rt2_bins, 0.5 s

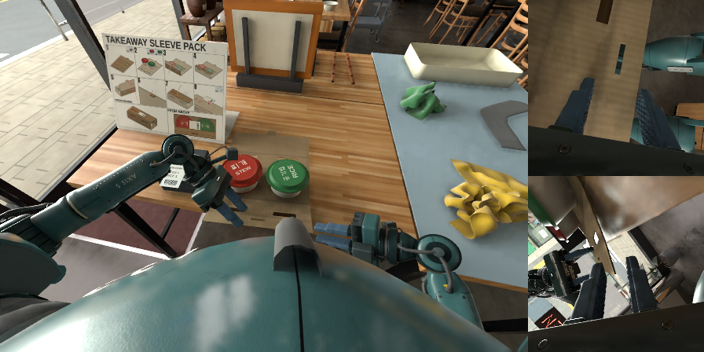R 313 -103 39, 27 86 -43, -45 -28 -85, 22. L 338 96 42, -28 -62 -73, -93 -1 36, 45. Base. Head 7 52. Camera 104 9 507, 61 7 -79, 11 -99 0

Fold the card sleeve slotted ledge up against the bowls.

0 135 145 124 131 135 124 203 128 128 128 128 128 128 159 128 128 128 128 128
